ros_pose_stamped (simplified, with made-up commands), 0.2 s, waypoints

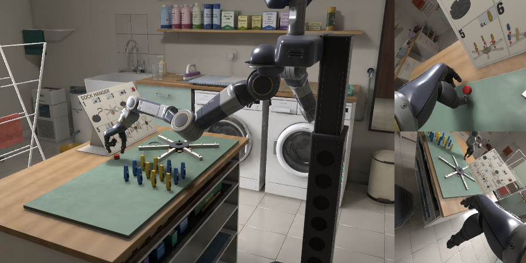R 270 -402 172, 0 0 -100, 71 71 0, 96, tips 15 -12 123, 21 106 124, 4 106 125, -13 107 122, -28 104 102. L 722 190 54, 0 0 -100, -95 -30 0, 24, tips 15 -20 125, 15 -74 125, 6 -44 74, -10 -40 66, -22 -39 59. Base. Camera -248 1390 603, 42 -86 -30, -90 -43 -1
right_pose: {position: {x: 0.2702, y: -0.4017, z: 0.1724}, orientation: {x: 0.381, y: 0.924, z: 0.002, w: 0.001}}
right_gripper: {position: 0.0960}
right_thumb: {thumb_x: 0.0149, thumb_y: -0.0120, thumb_z: 0.1231}
right_index: {index_x: 0.0211, index_y: 0.1057, index_z: 0.1242}
right_middle: {middle_x: 0.0040, middle_y: 0.1063, middle_z: 0.1253}
right_ring: {ring_x: -0.0125, ring_y: 0.1067, ring_z: 0.1216}
right_little: {little_x: -0.0281, little_y: 0.1044, little_z: 0.1022}
left_pose: {position: {x: 0.7222, y: 0.1901, z: 0.0543}, orientation: {x: 0.806, y: -0.592, z: -0.002, w: 0.001}}
left_gripper: {position: 0.0244}
left_thumb: {thumb_x: 0.0148, thumb_y: -0.0196, thumb_z: 0.1247}
left_index: {index_x: 0.0149, index_y: -0.0743, index_z: 0.1255}
left_middle: {middle_x: 0.0065, middle_y: -0.0435, middle_z: 0.0739}
left_ring: {ring_x: -0.0097, ring_y: -0.0401, ring_z: 0.0657}
left_little: {little_x: -0.0217, little_y: -0.0389, little_z: 0.0593}
base: {forward: 0.0000, left: 0.0000, turn_left: 0.000}

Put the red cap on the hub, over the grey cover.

left_pose: {position: {x: 0.7226, y: 0.1899, z: 0.0486}, orientation: {x: 0.806, y: -0.592, z: -0.002, w: 0.001}}
left_thumb: {thumb_x: 0.0147, thumb_y: -0.0197, thumb_z: 0.1247}
left_index: {index_x: 0.0148, index_y: -0.0738, index_z: 0.1254}
left_middle: {middle_x: 0.0065, middle_y: -0.0436, middle_z: 0.0737}
left_ring: {ring_x: -0.0097, ring_y: -0.0404, ring_z: 0.0652}
left_little: {little_x: -0.0215, little_y: -0.0389, little_z: 0.0594}
base: {forward: 0.0000, left: 0.0002, turn_left: 0.000}
